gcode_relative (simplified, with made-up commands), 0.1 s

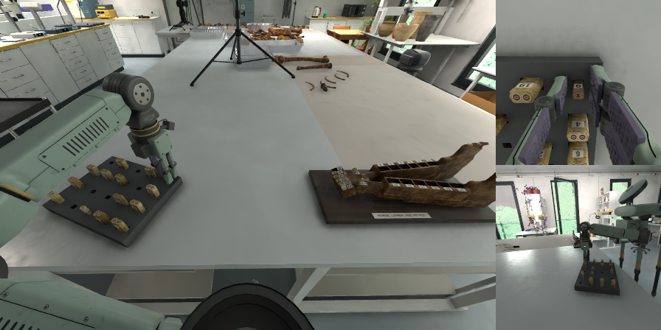R 626 243 57, 1 0 -100, -36 -93 0, 26. Base. Head -1 43. Camera 239 -1 451, 73 -1 -68, -1 -100 0

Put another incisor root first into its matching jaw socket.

G91 G1 X0.0 Y0.0 Z0.0 A0.0 B0.0 C0.0 S8.2
